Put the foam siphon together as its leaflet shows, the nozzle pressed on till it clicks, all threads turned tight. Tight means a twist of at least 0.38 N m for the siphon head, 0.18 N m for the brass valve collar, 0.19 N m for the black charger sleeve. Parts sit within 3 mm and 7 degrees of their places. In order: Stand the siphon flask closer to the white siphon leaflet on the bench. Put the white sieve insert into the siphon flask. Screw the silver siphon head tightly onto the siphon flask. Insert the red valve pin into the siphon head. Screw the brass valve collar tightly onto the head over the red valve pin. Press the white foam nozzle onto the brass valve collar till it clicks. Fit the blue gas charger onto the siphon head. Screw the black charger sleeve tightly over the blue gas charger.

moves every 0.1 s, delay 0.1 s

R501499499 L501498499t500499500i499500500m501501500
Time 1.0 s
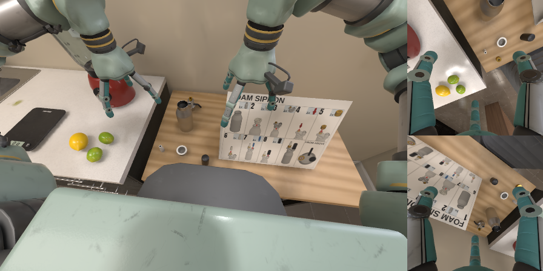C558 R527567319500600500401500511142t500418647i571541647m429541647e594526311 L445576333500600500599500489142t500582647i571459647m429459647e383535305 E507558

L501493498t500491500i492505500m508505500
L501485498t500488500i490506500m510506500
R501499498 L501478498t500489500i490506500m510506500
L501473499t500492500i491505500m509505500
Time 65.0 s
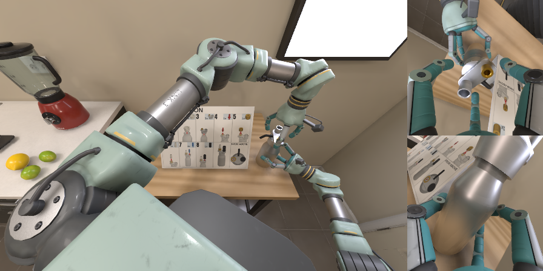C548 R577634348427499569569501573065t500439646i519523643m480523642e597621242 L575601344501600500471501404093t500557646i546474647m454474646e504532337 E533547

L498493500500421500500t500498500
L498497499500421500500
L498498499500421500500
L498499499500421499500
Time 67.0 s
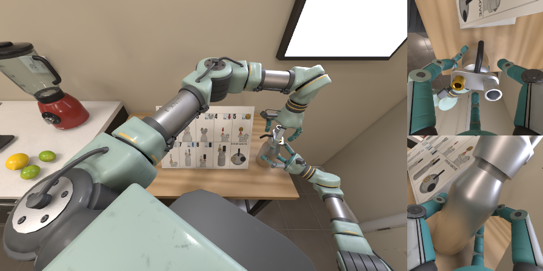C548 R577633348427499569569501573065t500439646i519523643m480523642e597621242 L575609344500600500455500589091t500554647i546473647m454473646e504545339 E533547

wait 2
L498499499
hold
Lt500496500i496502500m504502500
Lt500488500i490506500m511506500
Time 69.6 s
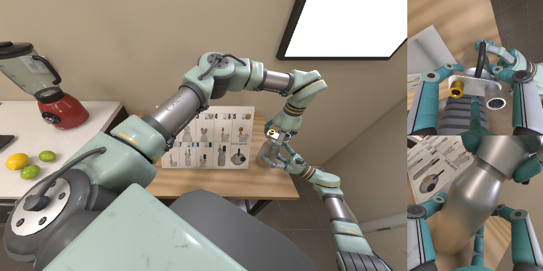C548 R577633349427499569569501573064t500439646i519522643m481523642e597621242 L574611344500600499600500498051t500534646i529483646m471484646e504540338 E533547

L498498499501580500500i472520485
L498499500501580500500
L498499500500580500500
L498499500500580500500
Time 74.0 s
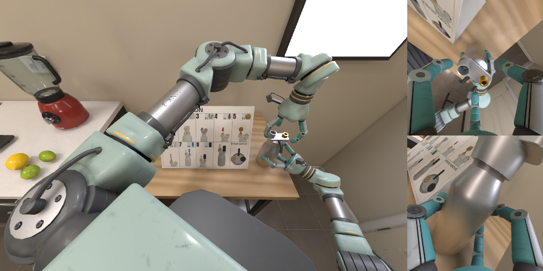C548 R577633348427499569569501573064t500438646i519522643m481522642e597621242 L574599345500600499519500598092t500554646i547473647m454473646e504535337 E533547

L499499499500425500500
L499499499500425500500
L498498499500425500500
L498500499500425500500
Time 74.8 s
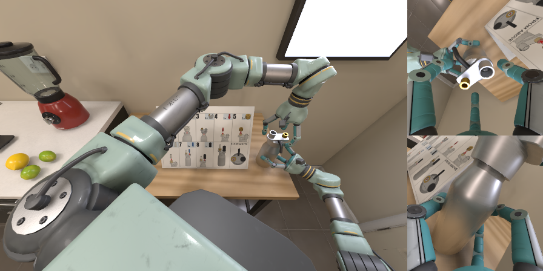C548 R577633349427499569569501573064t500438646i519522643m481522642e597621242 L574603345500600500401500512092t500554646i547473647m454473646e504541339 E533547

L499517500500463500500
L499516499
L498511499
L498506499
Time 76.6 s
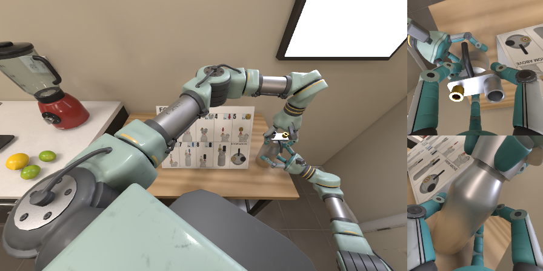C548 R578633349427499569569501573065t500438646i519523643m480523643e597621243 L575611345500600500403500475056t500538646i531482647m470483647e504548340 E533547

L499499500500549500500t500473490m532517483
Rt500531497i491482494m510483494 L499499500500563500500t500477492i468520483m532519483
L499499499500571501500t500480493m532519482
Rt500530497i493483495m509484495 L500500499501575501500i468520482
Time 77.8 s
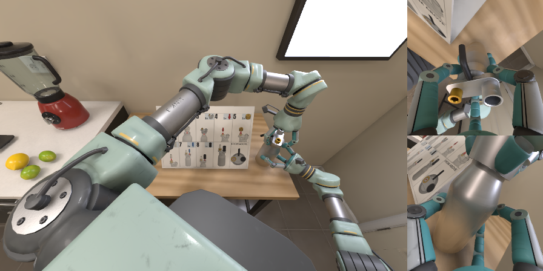C548 R577633349427499569569500573065t500439646i520522643m482524643e597621242 L575611344500600499545501589053t500533644i530481646m470483646e505542338 E533547

Ri489484494m504482497 L499499498501578499500
L498499498501578499500
L498499499501578499500i468519483m534517481
Rt500528498i489485494m502482497 L498499499501577498500
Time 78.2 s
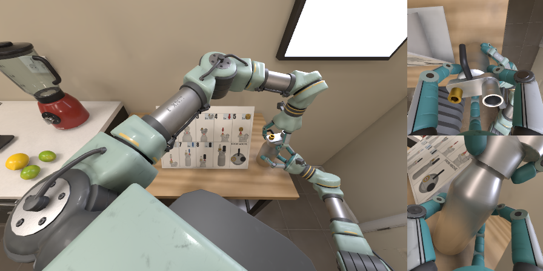C548 R577633349427499569569500573064t500439646i520522643m483524642e596621242 L575611344499600499594501535053t500533644i530482646m470483646e505540338 E533547

L498499499500569498500
Rt500527498i490485494m500482498 L498499499500559498500
L498499499500548499500
L498499500500540499500
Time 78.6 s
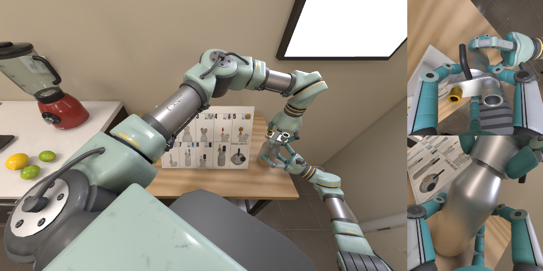C548 R578633348427500569569500573064t500439646i520523643m483524642e597621242 L574611344499600500593501463053t500533644i531481646m470482646e505539338 E533547

L498499500500533499500
L498499500499529499500i467518483m534517481
L498499500499527499500
L498499500499528499500
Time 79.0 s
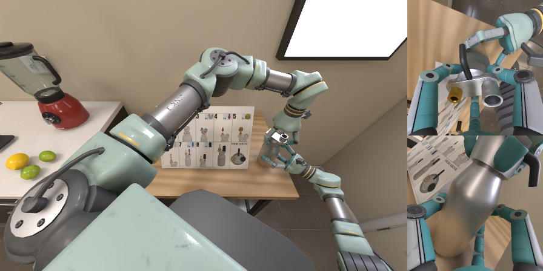C548 R578633348427500569569501573064t500439646i519523643m482523642e597621242 L574611344499600501573501432053t500533644i531481646m470482646e505538337 E533547

L498499500499528499500
L498499499499529499500
Ri491486495m500482498 L498499499499529499500t500482495m534515482
L498499499499529499500
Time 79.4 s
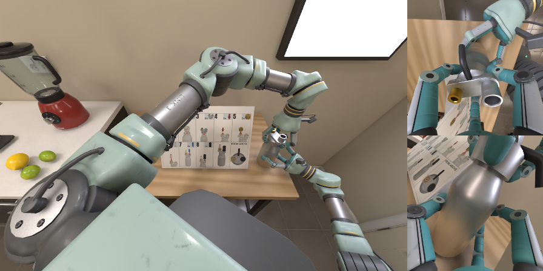C548 R578633349427500569569501573064t500439646i519523643m481523643e597621242 L574611344500600501549501413053t500533644i530481646m470482646e505538337 E533547

L498499500499529499500
L498499500499530500500
Rt501526498i493486495 L498499500499530500500
L498499500499529500500m536514481
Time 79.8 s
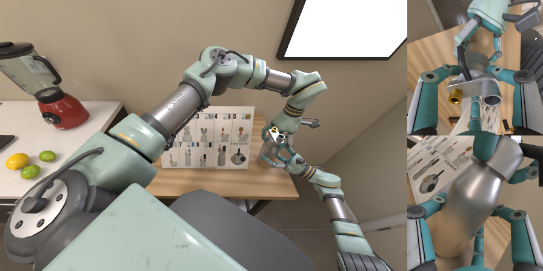C548 R578633349428500569569501572064t500439646i518523643m481523643e597621242 L574611345500600501519501402053t500532644i528479645m468483646e505537338 E533547

Ri494487496m500483498 L498499500499524500500
Rt501528498i494487496m500483498 L498499500499519499500i472523484m539511481
R499499499500500500500i494486496m501482498 L498499500500496500500
Lt500484496i475525485m541509481
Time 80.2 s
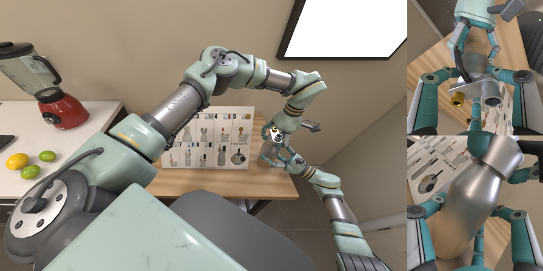C548 R578633349429499570570501571063t500438646i517522642m481522642e596622242 L574611345500600500498500400053t500531644i525477645m466484646e505537337 E533547

R498499499 L498499499
Lm542512478
hold
Rt501530498i493485496m503481497 L498499499500502500500
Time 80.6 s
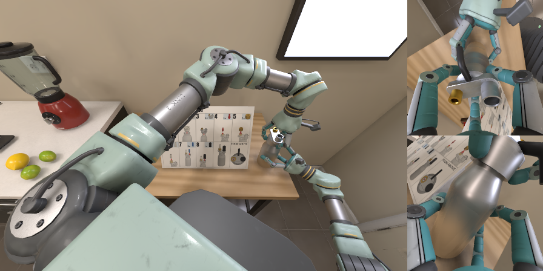C548 R578633349429499571571501571063t500438646i517522642m481522643e596622241 L574611345500600501507501400052t500531644i529479645m469482646e505537337 E533547

L498499499500504500500i470523484m539511480
L498499499500506500500
Ri494484496m507485496 L498499499499508500500
L498499499499508500500
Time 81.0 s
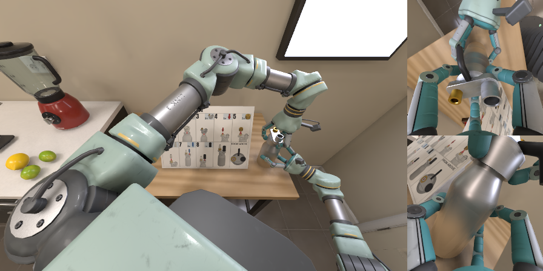C548 R578633349430499571571501570063t500438646i516522642m481522643e596622241 L574611345500600501504501400052t500531644i529479645m469482646e505537337 E533547

hold
L498499499500505500500t499485496m540509480
hold
hold
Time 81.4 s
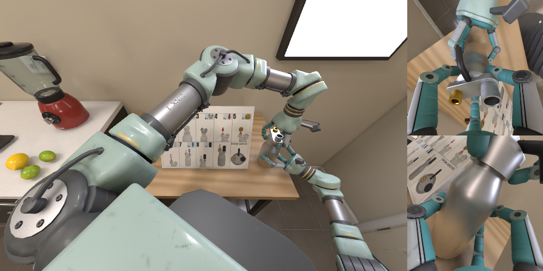C548 R578633349430499571571501570063t500438646i517522642m482522642e596622241 L574611344500600501500501400053t500531644i528478645m469482646e505537337 E533547

L498498499t499487496i472520486m537512481
Lt500494499i487511496m518504495
Rt500530497m504484497 Lt500501500i500500501m500499500
L498496500t500502500i502500500m499499500
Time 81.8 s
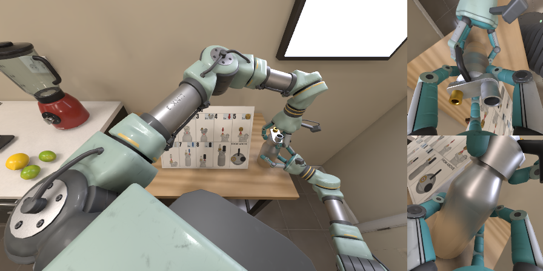C548 R578633349430499571571501570063t500438646i517522642m482522642e596622241 L574611344500600501499501400054t500532645i528477645m467482646e505537337 E533547

L498490500t500503500i503500500m499498500
L498481500t500503500i504500500m499498500
L498470500t500511501i510497500m493494500
Rt500528498i495484496m504484497 L498462500t500520501i516495501m486490500
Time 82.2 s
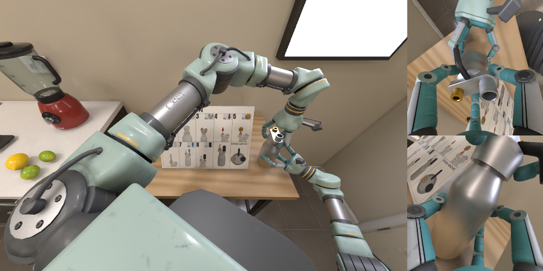C548 R578633349429499570570501571063t500439646i517523642m482523642e596621241 L574607344500600501498501400065t500539646i533476646m463479647e505534337 E533547

Ri496485497m504486497 L498460500t500521500i513496500m487492499
L498465499t500513500m493496500
R498498500t500526498i497485497m503486497 L498476499t500502500i503500500m499500500
Lt500497500
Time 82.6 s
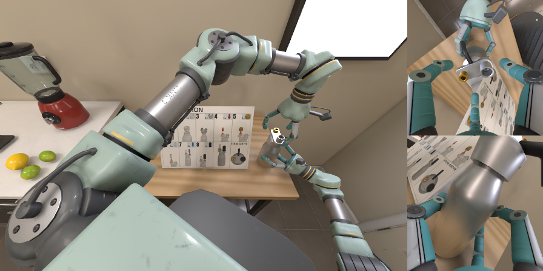C548 R578633349428499570570501572063t500439646i517523642m481523643e596621242 L574596345500600501497501400095t500558646i545472646m452472647e504528335 E533547

Ri498486498m503486498 Lt500496500
Rt500526499 Li501500500
hold
hold
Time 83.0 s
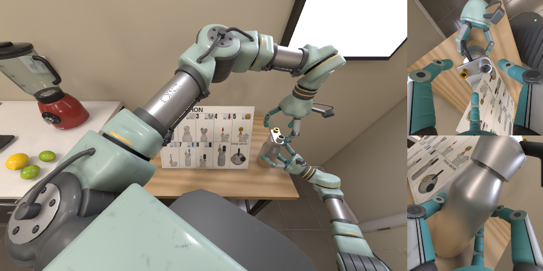C548 R578633349428499570570501572064t500439646i517523642m481523643e596621242 L574595345500600501497501400092t500554646i547473647m453473647e504527335 E533547

Rt500524499i499486498m502487497 L497489500t500492501i493505500m507504500
Ri500487499m501487498 L495479502500499499500t500488501i490506500m510506500
Rt500523499 L487467507500498499500t500488500i490506500m510506500
L477461513500497500500t500488500i490506500m510506500
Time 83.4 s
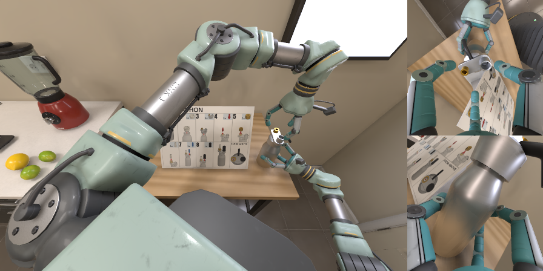C548 R578633349428499570570501572064t500439646i517523642m481523643e596621241 L573591345500600501498501400076t500546647i540477647m460477647e504526334 E533547

L463459523500496500500t500488500i490506500m510506500
L451461532500496500500t500488500i490506500m511506500
L441467539500495500500t500488500i489506500m511506500
L436473543499494500500t500487500i489506500m511506500
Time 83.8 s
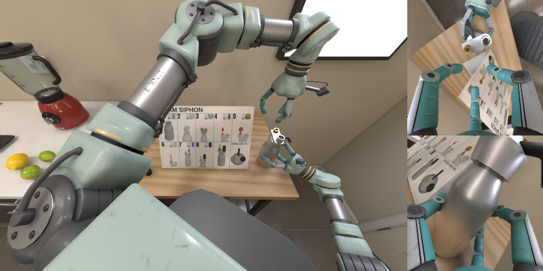C548 R577633349428499570570501572064t500439646i517523642m481523643e596621242 L560578354500600501503501400046t500530647i528484647m473484647e490516338 E533547

L433480544499494500500t500495500i489506500m510506500
L432484545500493500500t500494500i495503500m505503500
L432488545500493500500t500499500
L432491545500493500500t500491497i492504496m508505496
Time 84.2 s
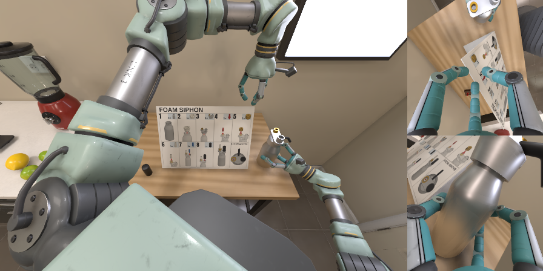C548 R578633348428499570570501572064t500439646i517523642m481523643e596621241 L542573367501600500509500400028t500522647i519489647m481489647e477514341 E533547

L432497545500493500500t500499499i499501499m502501499
L432503544500492500500t500493497i490506496m510506496
L433515543500492501500t500503502i502499502m498499502
L436525542500492501500
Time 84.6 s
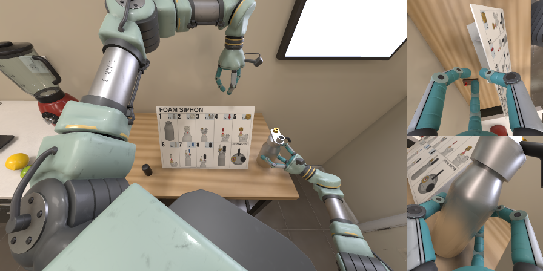C548 R578633349428499570570501572064t500439646i517523642m481523643e597621241 L518573383501600500518500402014t500516645i513493644m487493644e457515345 E533547

L440535540500493501500t500504502
Ri500488499m501488498 L443542538500492500500t500501500
L445547536500493500500
L447550535500492500500
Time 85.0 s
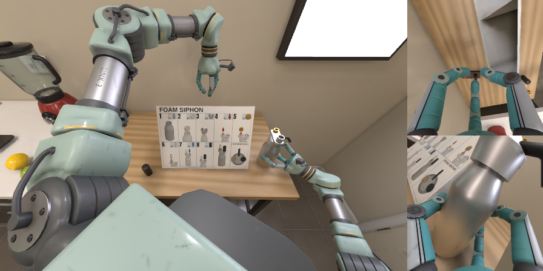C548 R578633349428499570570501572064t500439646i517523642m481523643e597621241 L500586396501600499526499404023t500520647i517490647m483490647e447523348 E533547

L448552534501493500500
L450554533501493500500
L452556532501494500500
L454557530500494500500
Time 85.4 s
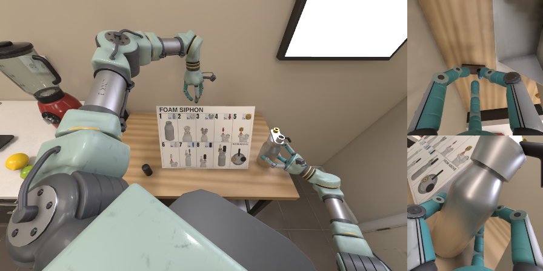C548 R578633348428499570570501572064t500439646i517523642m481523643e597621241 L485601406501600500533499406023t500520646i517490647m483490647e442532350 E533547

L458557527500494500500
L463555524501495501500
L471550518501496501500
L479544513
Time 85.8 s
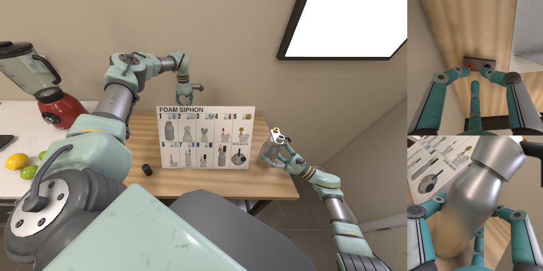C548 R578633348428499570570501572064t500439646i517523642m481523643e597621241 L472619415501600499539499408023t500520646i517490647m483490647e442545352 E533547

L487535507501498500500
L492527503
L496516500
hold
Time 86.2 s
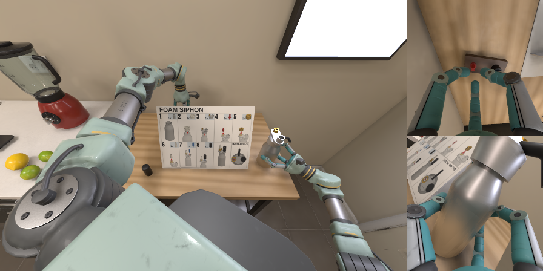C548 R578633348428499570570501572064t500439646i517523642m481523643e597621241 L467632419500600500541500409023t500520646i517490647m483490647e445555353 E533547

L500502498
hold
hold
Rm502487497 L500498497
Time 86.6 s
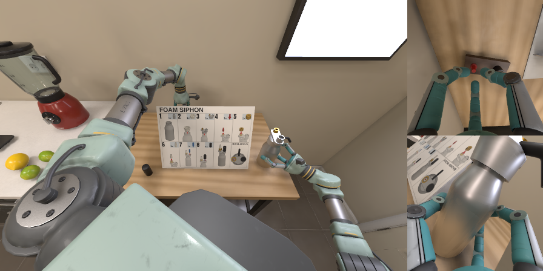C548 R578633348428499570570501572064t500439646i517523642m481523643e597621241 L468633419501600500541500409023t500520646i517490647m483490647e446556353 E533547

L499499497
L498504499
L496510501
Rt500524499i498488498m503487497 L497515501
L498518499
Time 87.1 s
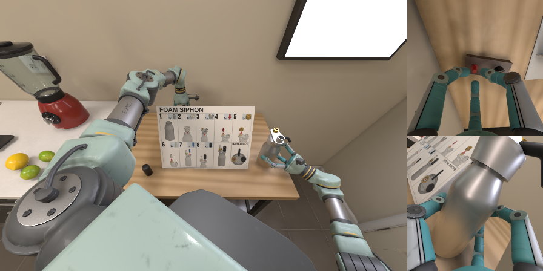C548 R578633348428499570570501572064t500439646i517523642m481523643e597621241 L467635420501600500541500409023t500520646i517490647m483490647e447558353 E533547

L500517498
L500514497
L500509496
Rt500525499m504486496
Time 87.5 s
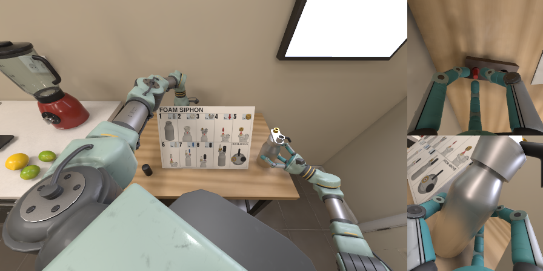C548 R578633348428499570570501572064t500439646i517523642m481523643e597621241 L466641420501600500541500409023t500520646i517490647m483490647e451564353 E533547

hold
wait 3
Rt500524499i499488499m503487497 L499499496t500496500i496502500m504502500
Rt500522500i501489500m501489499 Lm505503500
R500500499t500521500i503490500m499489499 Lt500495500i495503500
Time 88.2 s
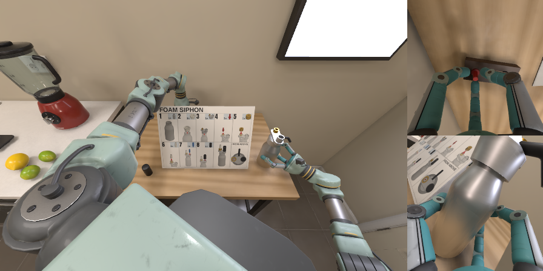C548 R578633348428499570570501572064t500439646i517523642m481523643e597621241 L466642420501600500541500409022t500519646i517490647m484490647e451564353 E533547

R500501499t500520500i503491500m498490499 L500499497t500495500i495503500m505503500
R500502499t500519500i504491500m498490499 Lt500496500i495503500m505503500
R499503498t500518500i504492501m497491499 L500497497t500496500i495503500m505503500
R499503499m497491500 L500488497t500495500i495503499m505503499
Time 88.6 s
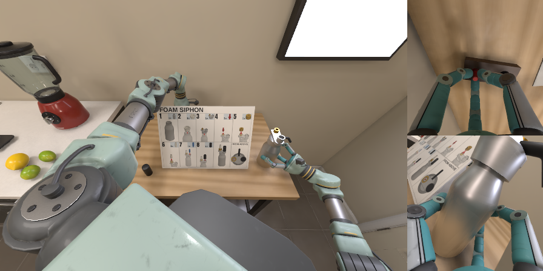C548 R578633349428499570570501572065t500439646i518523642m481523643e597621242 L466642420501600500541500409009t500513646i511494647m489494647e451565353 E533547

Rt500517500i504492501m496491500 L500476496t500498499i496502498m504502498
L503460495500499501500t500494496i491505494m509505494
L509447492t500491494i486508491m514508491
R499502498 L519438486500498500500t500490494i486508491m514508490
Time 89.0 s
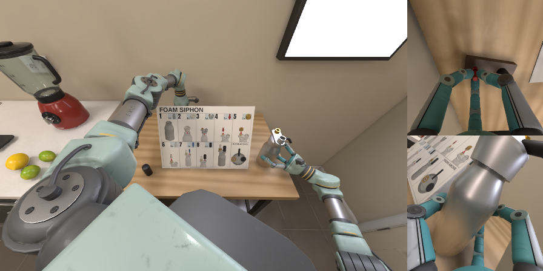C548 R578633349428499570570501572066t500439646i519524643m480524643e597621242 L467635420500600500541500409005t500512646i509495647m491495647e447557353 E533547

L530433479500498500500m513508491
L540434473500497500500
L547437468m513507492
L552442466499497500500
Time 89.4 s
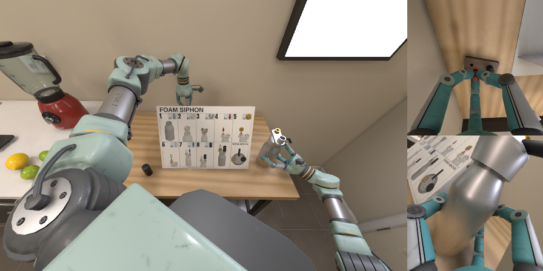C548 R578633349428499570570501572066t500439646i519524643m480524643e597621242 L476615414500600500543500410004t500511646i509495646m492496646e443542352 E533547

Rt500516500i502493500m497491500 L555445464500497500500
L558448463500497500500
L559450462500497500500
L559451462500496500500
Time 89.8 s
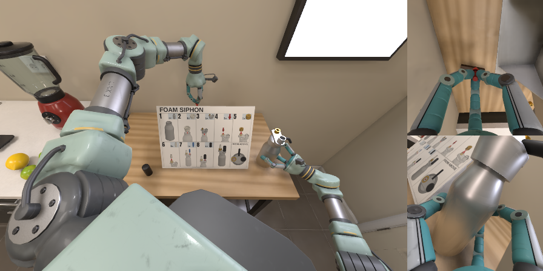C548 R578634349428499570570501572066t500439646i519524643m480524643e597621242 L492600405500600500546500411004t500511646i509495646m492495646e446533351 E533547

L559452461499496500500
L559452461499496500500
L559453460499496500500
L561457459500496500500
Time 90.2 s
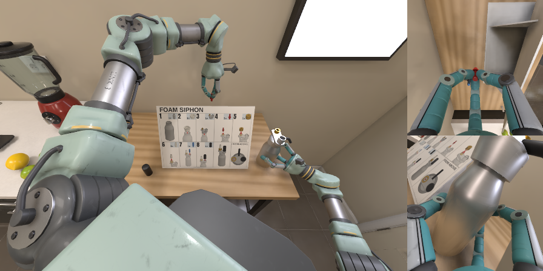C548 R578634349428499570570501572066t500439646i519524643m480524643e597621242 L513583392500600500550500413004t500511646i509495646m492495646e459521348 E533547

L563464457
Ri501494500m498492499 L566474455500497500500
L568482454500497500500
L569491454500496500500
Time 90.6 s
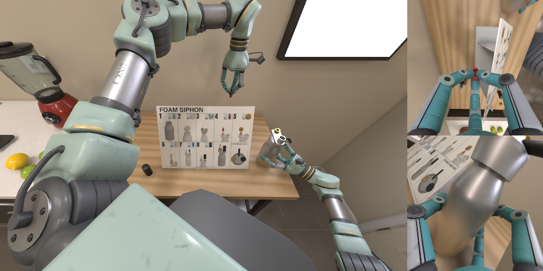C548 R578634349428499570570501572066t500439646i519524643m480524643e596621242 L530573381500600500553500415004t500511646i509495646m492495646e469516344 E533547

L570498453500496500500
L569505454
L567511455500497500500
L561519459
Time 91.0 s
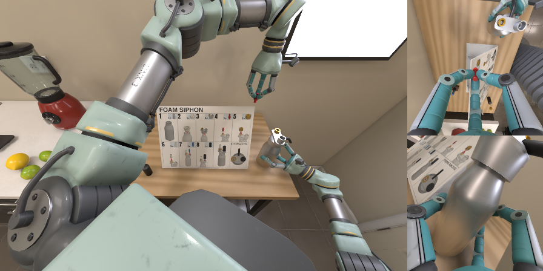C548 R578634349428499570570501572066t500439646i519524643m480524643e596621242 L553571367499600500556500417004t500511646i509495646m492495646e488515339 E533547

L553526464500498499500
L541532472500498499500
L528534480
L516532488
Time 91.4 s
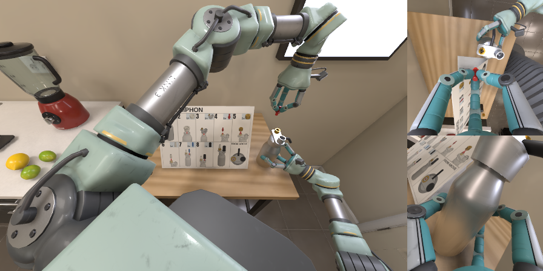C548 R578634349428498570570501572066t500439646i519524643m480524643e596621242 L572580354499600500558500419004t500511646i509495646m492495646e506523332 E533547

L507526494
Rt500515501i500494500 L502516497
L499508499
L498502499
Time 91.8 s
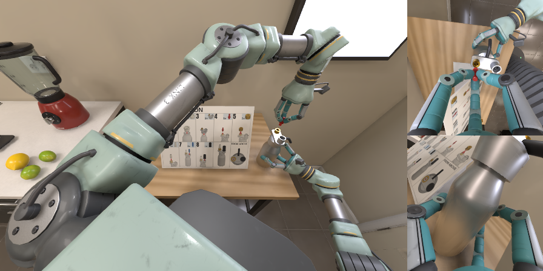C548 R578634349428498570570501572066t500439646i519524643m480524643e596621242 L576588352499600500559500419004t500511646i509495646m492495646e508527332 E533547

Li487508491m512508492
hold
hold
hold
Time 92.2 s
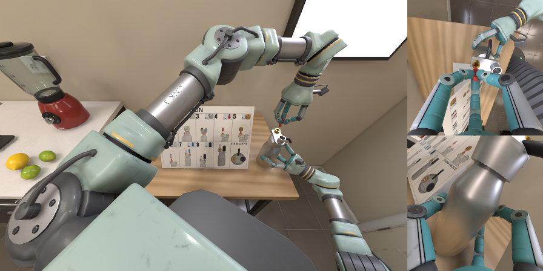C548 R578634349428498570570501572066t500439646i519524643m480525643e596621242 L576588352500600500559500419004t500511646i509495646m492496646e508527333 E533547

hold
L497499500
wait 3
L498499499
L498500498
L498501498
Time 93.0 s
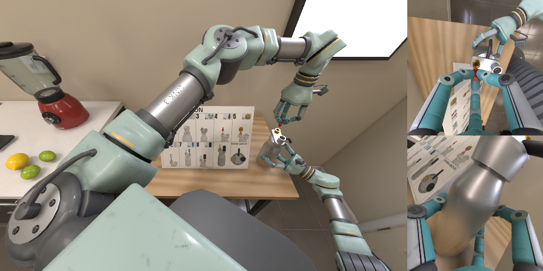C548 R578634349428498570570501572066t500439646i519524643m480525643e596621242 L576589352500600500559500419004t500511646i509495646m492496646e507527333 E533547

L497503498
L497505499
Rt500514500i500494499m499492500 L498506499
L498506499
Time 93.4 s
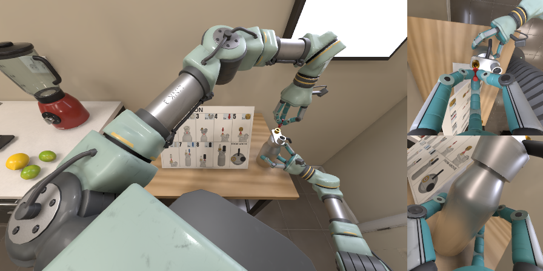C548 R578634349428498570570501572066t500439646i519524643m480525643e596621242 L575590352500600500559500419004t500511646i509495646m492496646e507527333 E533547

L498506499
L498506499
L498506499t500490495i488508492m512507493
L498506499
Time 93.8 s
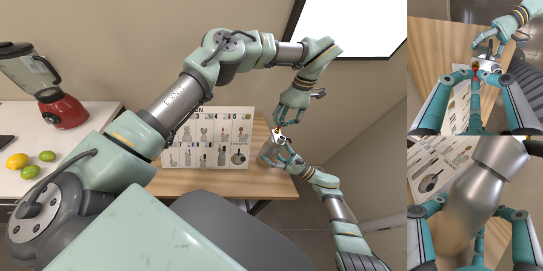C548 R578634349428499570570501572066t500440646i519525642m480525643e596621242 L575592352500600500559500419004t500511646i509495646m492496646e507529334 E533547

L498506500
L498506500
L498506500
L498506499
